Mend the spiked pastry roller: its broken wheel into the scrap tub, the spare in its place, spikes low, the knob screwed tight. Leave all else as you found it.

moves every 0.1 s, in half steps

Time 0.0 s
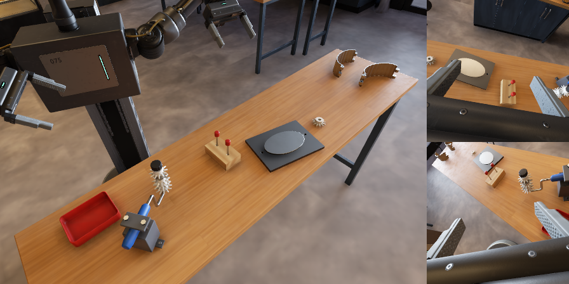C546 R395605382580558516501525403110e287596362 L514597445544557431418494443110e497576549

hold
B500500505
B501500517
B503500534
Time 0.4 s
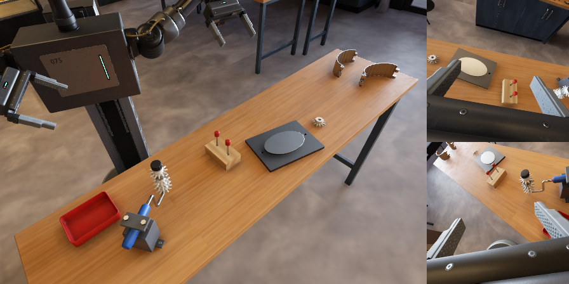C546 R398605382579558519504525403110e289596361 L515596449546557432420494441110e496576551

L502500503 B505500550
R506500501 B506500562
B506500569
L499500503 B506500573
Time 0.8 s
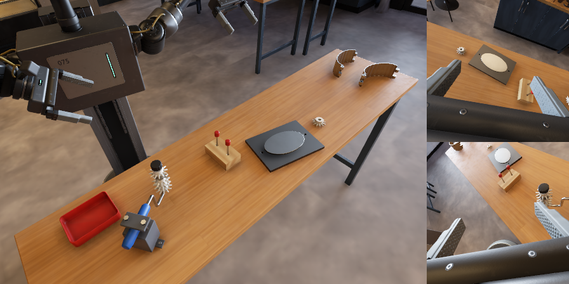C546 R418605388574558532521525406110e312596348 L521597474557558441431494428110e485577570

B506500571
B506500565
L500500500 B505500553
L501500497 B504500539
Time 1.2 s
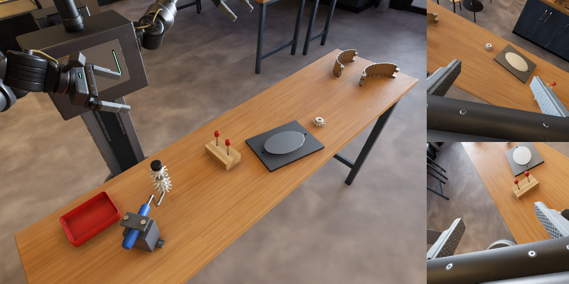C546 R435605396568558545537525411110e341596338 L522597500566557452445494417110e469577589

B502500523
R496500498 L498498497
L498498497
hold
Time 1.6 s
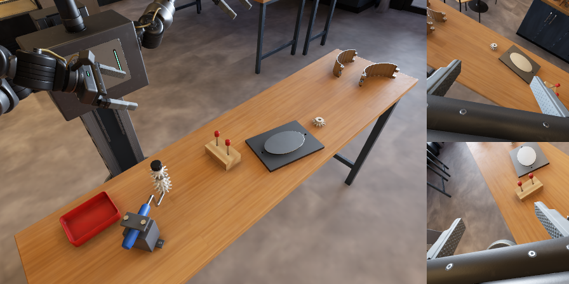C546 R437605398566558547540525412110e347596337 L521596504568557454447494415110e465577592

hold
R500500500
hold
hold
hold
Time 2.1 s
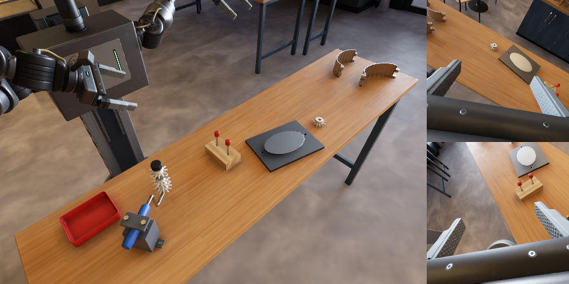C546 R437605398566558547540525412110e346597337 L521597503568557454447494415110e465576592

hold
hold
hold
L503500501498500501500
L509502499497500502500
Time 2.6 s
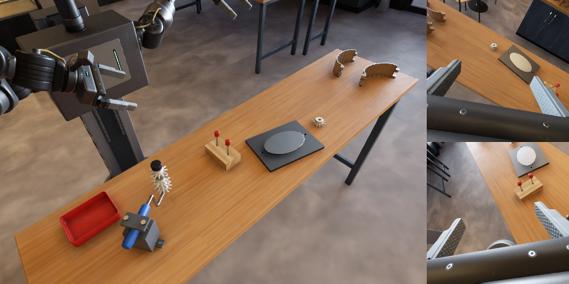C546 R437605398567558547540525412110e346597337 L522597503567557454447493415110e465577592

L521504496492500505500
L534510494487498509500
L548516490481498512500e539542498
L562524489479498516500
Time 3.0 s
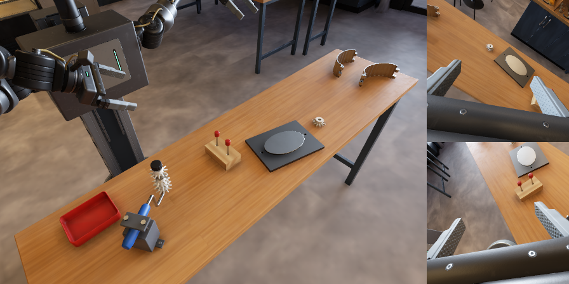C546 R437605398567558547540525412110e346596337 L529599502564557448449482416110e471583592

L575532483478496517500
L585546476477496520500
L594560466478496521500e577574467
L601574457482496524500e585578455
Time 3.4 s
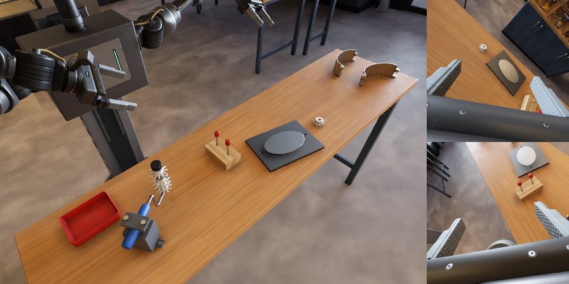C546 R437605398567558547540525412110e346596337 L546608497557557441454462419110e483595588

L605590445486494523500e590574440
L602602432492494522500e588562427
L594614421500496522500e587556418
L586618412506496517500e583550404
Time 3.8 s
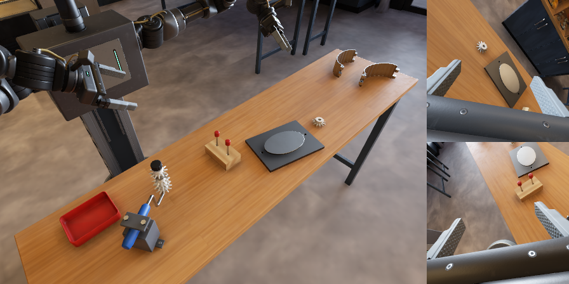C546 R437605398567558547540525412110e346596337 L566629483549563440463452420110e501608575

Re500502500 L575620406514496515500e578540395
Re500500500 L568618406520498509500e571526388
Re500500500 L561604411524498504500e560510386
L554594420528498499500e551502387
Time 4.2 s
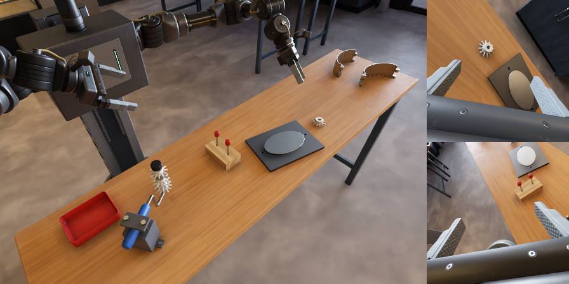C546 R437605398566558547540525412110e346596337 L579651466546573450467461414110e515614554

Re497498499 L548576431530500495500e543492389
Re498498501 L544558443532500491500e531484397
L543540456530498488500e522478408
L539522465529498486500e514476418
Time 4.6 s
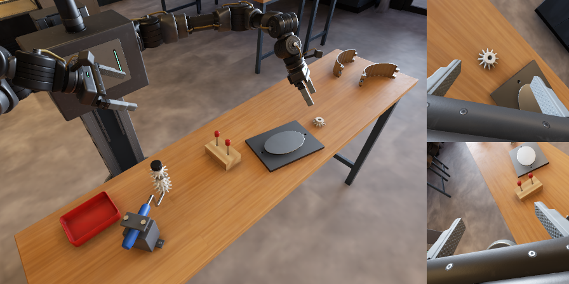C546 R437605398566558547540525412110e346596337 L588662455550579466466482408110e522611533

L537510476526498485500e510476427
L531502482522500486500e505478442
L526496488516500488500
L517496494511498491500
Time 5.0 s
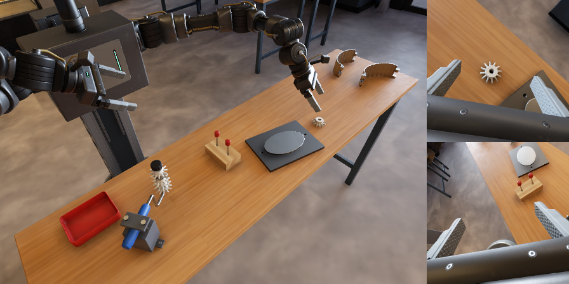C546 R437605398566558547540525412110e346596337 L594663452557579477465498406110e523607521

L509496499507498496500
hold
hold
hold
R507502486496506505460
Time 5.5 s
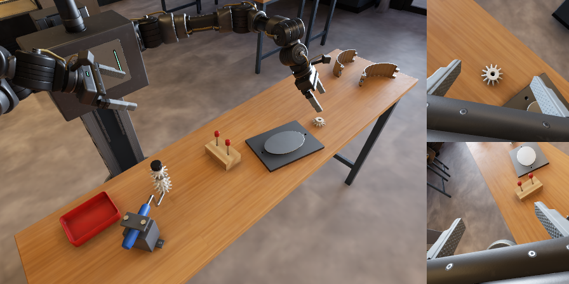C546 R437605398566558547540525412110e346596337 L595662452558579479466500406110e523607519

R518502469489512509460
R529502453484520515460
R534506442481524519460e522424526
R537508436482526524467e517406534
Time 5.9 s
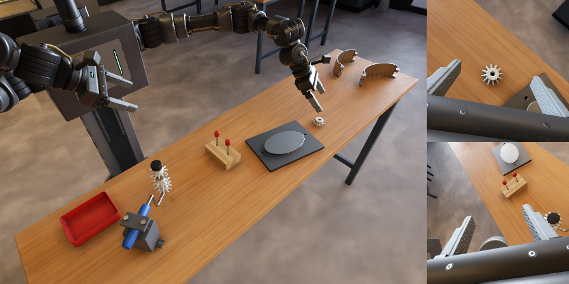C546 R442606390565568534527520406069e350588340 L595662452558579479466500406110e523607519

R536508434481528526500e517400541 L500500500
R529512438484528527500e526408548
R528518444484528527500e532414553
R524526449487528528500e538424556
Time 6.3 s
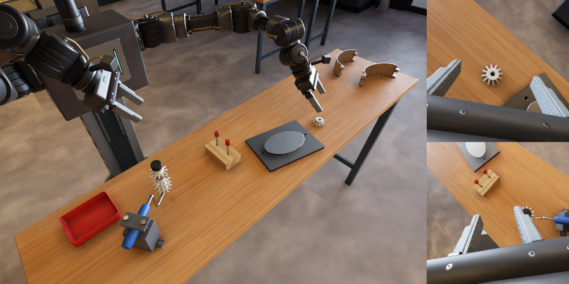C546 R449609377556582514507513401050e354569348 L595662452558579479466500406110e523607519

R521532455488528529500e546432561
R516538461492528531500e554448558
R510544467493526530500e558460558
R505552475496526531500e562474553
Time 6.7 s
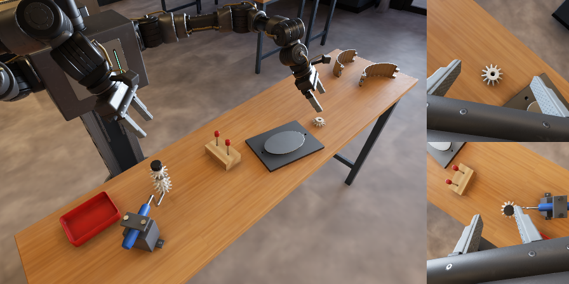C546 R452616370539592500486506401050e364559360 L595662452558579479466500406110e523607519

R501558480499526532500e567484552
R500564488502526532500e568496547
R496570493503526531500e569504544
R494574499505524530500e565514539
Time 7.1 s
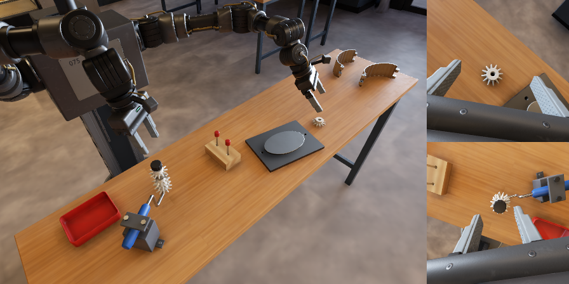C546 R452628367518598496468502405050e377557369 L595662452558579479466500406110e523606519

R493570500508524528500
R493558500508520523500
R494542502506514517500
R497522502503508508500
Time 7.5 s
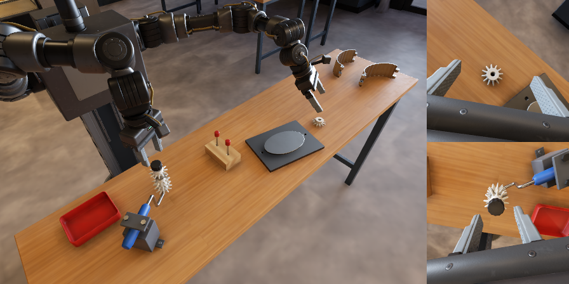C546 R451640367501600499456500410050e387563374 L595663452558579479466500406110e523607519

hold
R497500499500500500500
hold
hold
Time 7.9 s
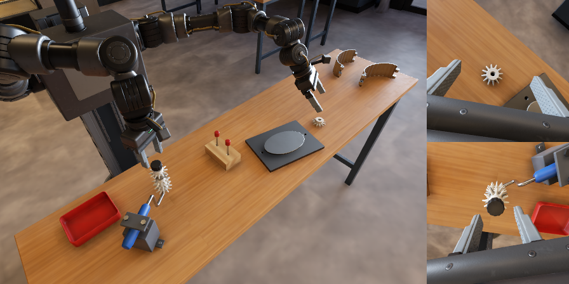C546 R451641367500600500455500411050e388563374 L595662452558579479466500406110e523607519

hold
R504516502500514500497
R506532506500526500500e505516492
R505544504500534500500e505518490
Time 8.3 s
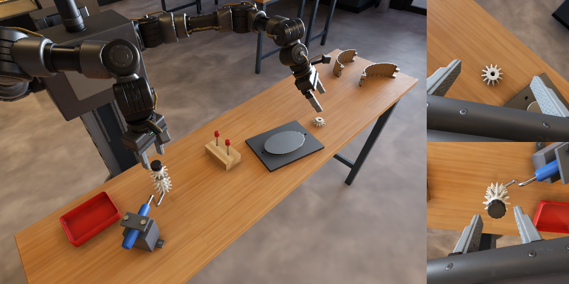C546 R452644367500600500447500415049e389565373 L595662452558579479466500406110e523607519

R501542502500536500500e501518487
R500530500500536500500
R498518501500538500500
R500506500499558498500
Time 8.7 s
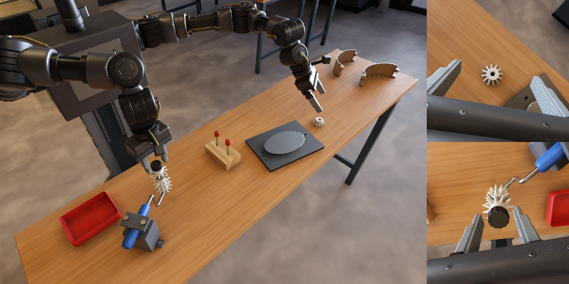C546 R452651368500600500428500431047e390569371 L595663452558579479466500406110e523607519

R500502500500580500500e498506494
R500500500500594500500e498498501
R500498500500598500500e499496503
R498500501500598500500e498498501
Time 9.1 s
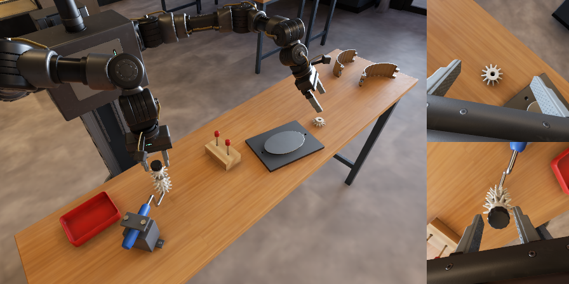C546 R452651368500600500402500482047e390569370 L595663452558579479466500406110e523607519

R500500500500598500500
R500500500500598500500e500500500
R500500500500590500500
R498498501500560500500
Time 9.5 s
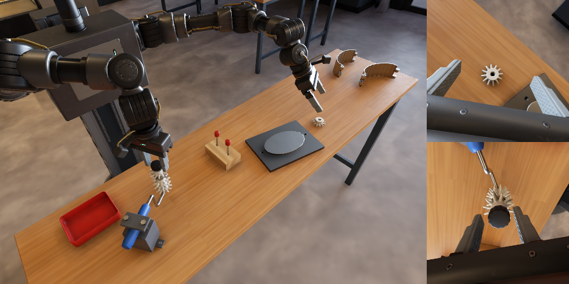C546 R452651368500600500411500545047e390570370 L595662452558579479466500406110e523606519

R498500501500526500500e500500500
hold
R500500500500500500473
hold
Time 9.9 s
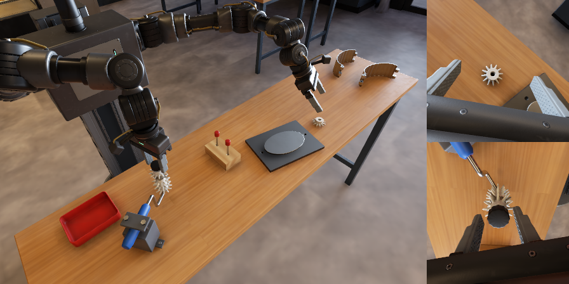C546 R452651368500600500417500555043e390570370 L595663452558579479466500406110e523607519

hold
R501500497
R501500497500492500500
R501500497500458500500
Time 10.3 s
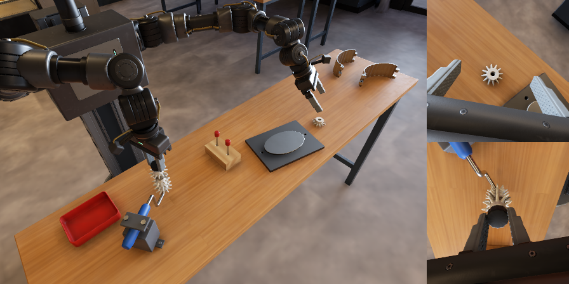C546 R452651368500600500416500554030e390570370 L595662452558579479466500406110e523606519

R501500497499418498500
R501500497499392498500
R501500497500386500500
R501500497499386498500e497472521
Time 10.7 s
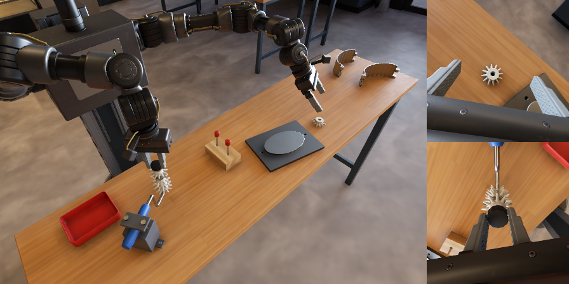C546 R452651368500600500400500495030e390566372 L595662452558579479466500406110e523606519

R501500497499388498500
R503500498500386500500
R503500498500388500500e500486514
R503500498499388498500e499496503
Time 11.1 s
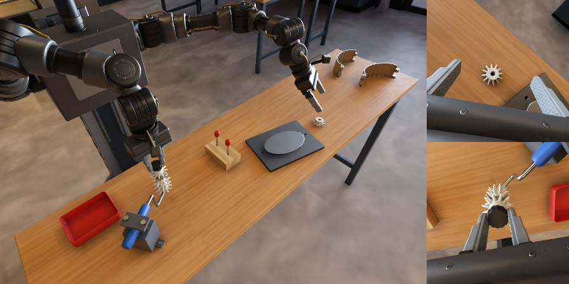C546 R451651368499600500431500428030e389562376 L595662452558579479466500406110e523607519

R503500498499388498500e499498498
R503500498499386498500e499500498
R503500498499388498500e498498501
R504500500502386499500e498500501
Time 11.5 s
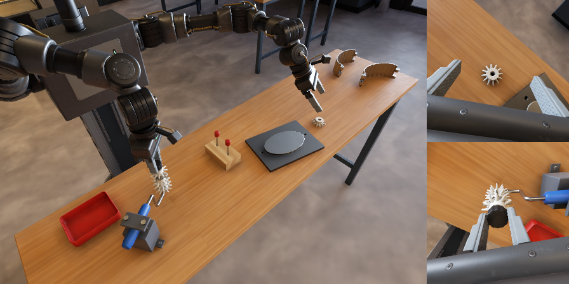C546 R451651368500600500499500400030e389562376 L595662452558579479466500406110e523607519

R504500500502386499500e500500500
R504500500502388499500e501502497
R503500501502388499500e500500500
R503500501502386499500e500500500
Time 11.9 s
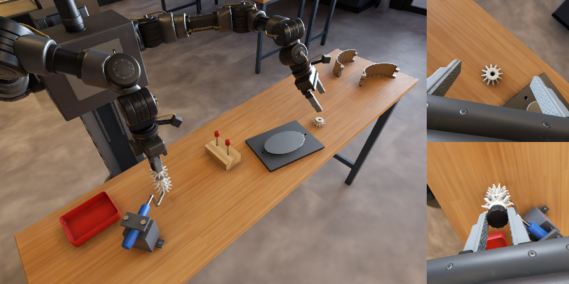C546 R451651367500600500568500426030e389562377 L595662452558579479466500406110e523607519

R503500501500388500500e501502497
R504500502500388500500
R504500502502396499500
R501500502500428500500
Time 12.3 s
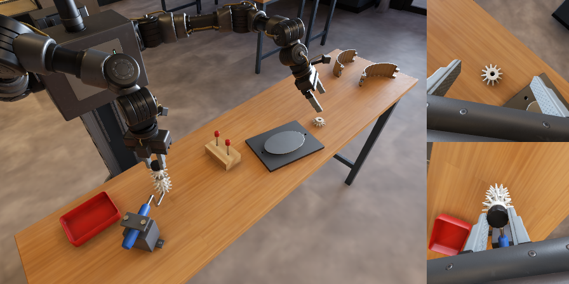C546 R452651367500600500600500492030e389560377 L595662451558579479466500406110e524606519

R501500502501468502500
hold
hold
hold
